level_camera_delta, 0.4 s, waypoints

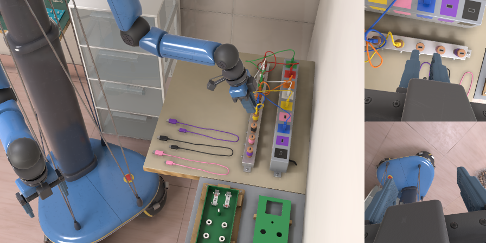R -406 1166 673, 0 100 0, -79 0 -62, 94. L 184 1225 1047, 39 92 -9, -24 0 -97, 20. Base. Camera 1387, -3 78 63, 100 3 0

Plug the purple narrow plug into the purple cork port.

R500500500 L377518512514502553500 B500500500
